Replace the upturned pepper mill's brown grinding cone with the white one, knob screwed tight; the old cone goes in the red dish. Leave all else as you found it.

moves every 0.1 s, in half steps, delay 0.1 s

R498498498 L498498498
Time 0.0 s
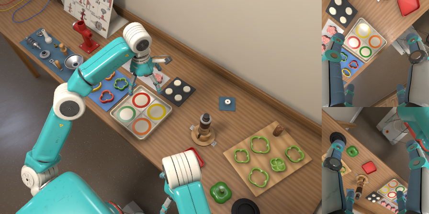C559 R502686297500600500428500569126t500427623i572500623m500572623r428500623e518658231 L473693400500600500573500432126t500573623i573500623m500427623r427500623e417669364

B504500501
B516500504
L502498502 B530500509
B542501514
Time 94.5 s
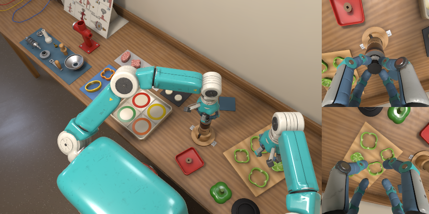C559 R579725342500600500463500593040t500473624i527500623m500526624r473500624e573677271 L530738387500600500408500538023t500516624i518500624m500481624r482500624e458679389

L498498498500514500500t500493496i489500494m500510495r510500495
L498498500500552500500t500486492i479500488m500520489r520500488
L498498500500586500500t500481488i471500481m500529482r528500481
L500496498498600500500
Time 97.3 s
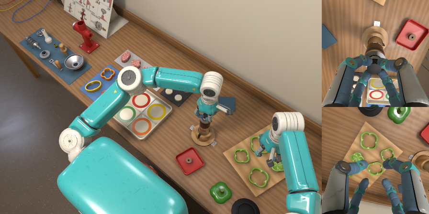C559 R579725342500600500463500593040t500473624i527500623m500526624r473500624e573677271 L530738387499600500513500401019t500514622i516500623m500482623r485500622e461696402

L498496500500550498500i472498482r526498483
L498496500500550498500i473498482r526498483
L498496500500544500500i473498482r526498483
L498496498500534500500i472498482r526498483
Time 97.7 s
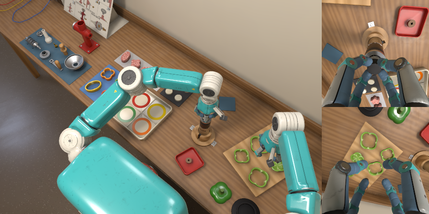C559 R579725342500600500463500593040t500473624i527500623m500526624r473500624e573677271 L530738387500600499477499403019t500514622i516500623m500482623r484500622e461698402

L498496498500524500500i472498482r526498483
L498496500502518500500i472498482r526498483
L498496500502516500500t500483490i472498482m500529481r526498483
L498496500500518500500i472498482r526498483
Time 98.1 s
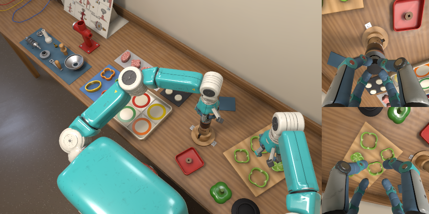C559 R579725342500600500463500593040t500473624i527500623m500526624r473500624e573677271 L531738387500600500462500408019t500514622i516500623m500482623r484500622e461698402

L498496500500518500500i472498482r526498483
L498496500500518500500i472498482r526498483
L498496498500518500500i472498482m500528482r526498483
L498496498500518500500i472498482r526498483
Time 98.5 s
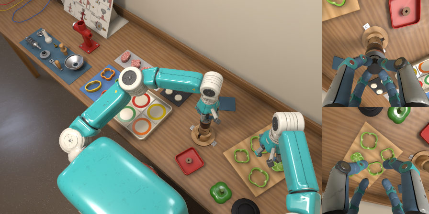C559 R579725342500600500463500593040t500473624i527500623m500526624r473500624e573677271 L531738387500600500451500413019t500514623i516500623m500483622r484500622e462699402

L496496500500518500500t500482489i472498482r526498483
L496496500500518500500i472498482r526498483
L498496498500518500500i472498482r526497483
L498496498500518500500i472497482r525497484
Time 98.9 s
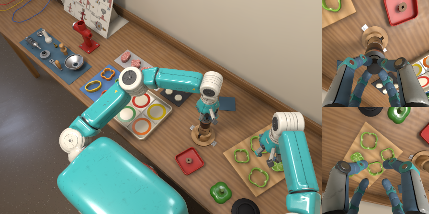C559 R579725342500600500463500593040t500473624i527500623m500526624r473500624e573677271 L530738387500600500440499420019t500514622i517500623m500482623r485500622e462699403

L498496498500518500500i471497481r524497484
L498496500500518500500i471497481r524497485
L498496500502518500500i471497481m501528482r524497485
L498496500502518500500i471497481m501528482r524497485
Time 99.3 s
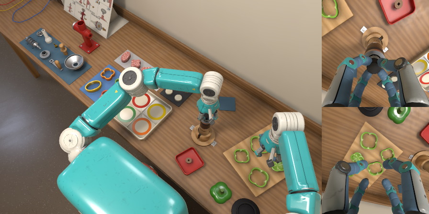C559 R579725342500600500463500593040t500473624i527500623m500526624r473500624e573677271 L531738387500600499431499428019t500514622i518500623m500482622r486500622e462699403

L496496500500518500500i471497481m501528482r523497485
L498498498500494500500i471497481m501528482r523497485
Li471497481m501528482r523497485
Li471497481m501528482r523497485
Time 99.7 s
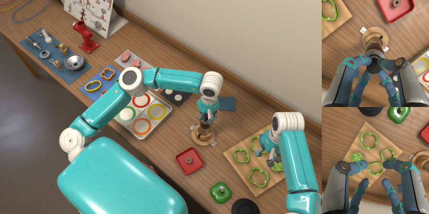C559 R579725342500600500463500593040t500473624i527500623m500526624r473500624e573677271 L530738387500600499430499429018t500514622i518500623m500482622r486500622e462700403

Li470497481m502528482r523497486
Li470497481m502528482r523497486
Lt500490495i482498491m501517492r514498493
Lt500499500i498500500m500502500r501500500
Lt500501500i501500500m500499500r499500500
Lt500503500i502500500m500498500r498500500
Lt500503499i503500499m500497499r497500499
Lt500505499i504500499m500495499r494500499
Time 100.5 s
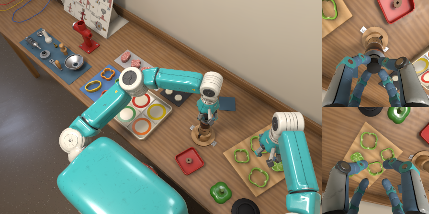C559 R579725342500600500463500593040t500473624i527500623m500526624r473500624e573677271 L530738387500600500430500429024t500517623i521500624m500480623r484500623e462699403

Lt500505500m500496500r494500500
Li502500500m500499501r495500501
L500488500t500508501i506500500m500494501r491500501
L498472498t500516501i514500500m500486500r484500501
